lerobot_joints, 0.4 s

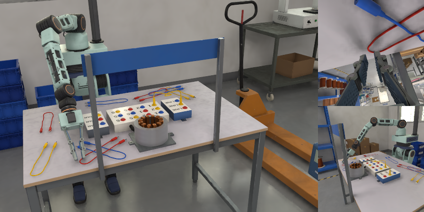R joints 27 78 24 67 19 -4 -52, 812 -132 834, 71 2 -71, -3 100 1, 18. Torso joints 451. Base. Camera 1983 -203 1546, -86 31 -41, 35 94 -3
{"j1.pos": 27.1, "j2.pos": 77.9, "j3.pos": 24.5, "j4.pos": 66.8, "j5.pos": 19.2, "j6.pos": -4.4, "j7.pos": -51.7, "grip.pos": 13, "t1.pos": 450.7, "forward.pos": 0.0, "left.pos": 0.0, "turn_left.pos": 0.0}

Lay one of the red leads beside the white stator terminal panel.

{"j1.pos": 27.1, "j2.pos": 79.6, "j3.pos": 24.9, "j4.pos": 65.5, "j5.pos": 18.6, "j6.pos": -4.7, "j7.pos": -51.9, "grip.pos": 13, "t1.pos": 450.8, "forward.pos": -0.1, "left.pos": 0.0, "turn_left.pos": 0.0}
